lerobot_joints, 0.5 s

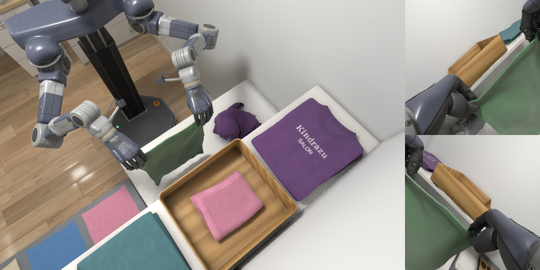R joints 30 82 -50 86 48 -78 26, 637 -123 443, 34 8 -94, 90 25 35, 0, tips 14 43 122, 22 57 126, 4 56 125, -13 51 122, -27 53 109. L joints 35 89 -59 87 55 -72 32, 636 126 441, 33 -9 -94, -91 24 -34, 0, tips 16 -36 125, 20 -50 125, 5 -50 126, -13 -47 122, -27 -49 109. Torso joints 601. Base. Camera 963 -87 1286, -30 21 -93, 58 81 0
{"right_j1.pos": 29.9, "right_j2.pos": 82.2, "right_j3.pos": -49.8, "right_j4.pos": 86.5, "right_j5.pos": 48.1, "right_j6.pos": -78.3, "right_j7.pos": 25.9, "right_grip.pos": 0, "right_thumb_x.pos": 14.5, "right_thumb_y.pos": 43.0, "right_thumb_z.pos": 122.3, "right_index_x.pos": 21.6, "right_index_y.pos": 56.6, "right_index_z.pos": 125.5, "right_middle_x.pos": 4.1, "right_middle_y.pos": 56.2, "right_middle_z.pos": 124.9, "right_ring_x.pos": -12.6, "right_ring_y.pos": 51.0, "right_ring_z.pos": 121.8, "right_little_x.pos": -27.3, "right_little_y.pos": 52.9, "right_little_z.pos": 109.5, "left_j1.pos": 34.8, "left_j2.pos": 88.5, "left_j3.pos": -58.7, "left_j4.pos": 86.5, "left_j5.pos": 55.4, "left_j6.pos": -72.3, "left_j7.pos": 31.5, "left_grip.pos": 0, "left_thumb_x.pos": 15.6, "left_thumb_y.pos": -35.5, "left_thumb_z.pos": 124.9, "left_index_x.pos": 19.9, "left_index_y.pos": -50.3, "left_index_z.pos": 125.5, "left_middle_x.pos": 4.6, "left_middle_y.pos": -49.6, "left_middle_z.pos": 125.8, "left_ring_x.pos": -12.7, "left_ring_y.pos": -47.1, "left_ring_z.pos": 122.0, "left_little_x.pos": -27.4, "left_little_y.pos": -48.7, "left_little_z.pos": 109.4, "t1.pos": 600.7, "forward.pos": 0.0, "left.pos": 0.0, "turn_left.pos": 0.0}

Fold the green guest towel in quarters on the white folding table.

{"right_j1.pos": 31.0, "right_j2.pos": 79.2, "right_j3.pos": -52.2, "right_j4.pos": 87.9, "right_j5.pos": 47.2, "right_j6.pos": -76.9, "right_j7.pos": 26.5, "right_grip.pos": 0, "right_thumb_x.pos": 17.1, "right_thumb_y.pos": 58.6, "right_thumb_z.pos": 115.5, "right_index_x.pos": 20.3, "right_index_y.pos": 45.0, "right_index_z.pos": 121.4, "right_middle_x.pos": 4.4, "right_middle_y.pos": 51.2, "right_middle_z.pos": 122.6, "right_ring_x.pos": -12.6, "right_ring_y.pos": 51.8, "right_ring_z.pos": 121.8, "right_little_x.pos": -27.2, "right_little_y.pos": 53.8, "right_little_z.pos": 109.5, "left_j1.pos": 35.2, "left_j2.pos": 85.4, "left_j3.pos": -60.8, "left_j4.pos": 88.2, "left_j5.pos": 53.1, "left_j6.pos": -71.6, "left_j7.pos": 32.1, "left_grip.pos": 0, "left_thumb_x.pos": 17.1, "left_thumb_y.pos": -58.8, "left_thumb_z.pos": 115.9, "left_index_x.pos": 19.4, "left_index_y.pos": -36.4, "left_index_z.pos": 120.3, "left_middle_x.pos": 4.9, "left_middle_y.pos": -43.3, "left_middle_z.pos": 122.5, "left_ring_x.pos": -12.7, "left_ring_y.pos": -47.0, "left_ring_z.pos": 122.0, "left_little_x.pos": -27.0, "left_little_y.pos": -49.1, "left_little_z.pos": 109.3, "t1.pos": 600.6, "forward.pos": 0.1, "left.pos": 0.0, "turn_left.pos": 0.0}
